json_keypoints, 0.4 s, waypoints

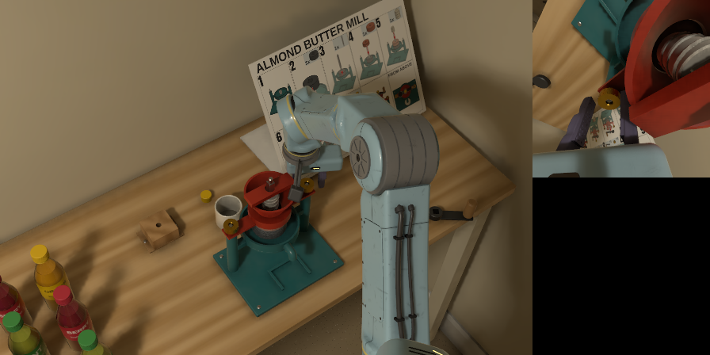R 530 -171 968, 0 0 -100, 48 88 -1, 37. Base. Camera -136 358 2062, 51 -35 -79, -55 -83 1
{"arm": {"points": [530.6, -170.6, 1087.6, 516.5, -196.4, 967.8, 543.9, -146.0, 967.4]}, "base": [0.0, 0.0, 0.000]}

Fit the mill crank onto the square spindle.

{"arm": {"points": [519.9, -201.2, 1114.1, 501.6, -224.4, 994.3, 537.1, -179.3, 993.9]}, "base": [0.0, 0.6, 0.000]}
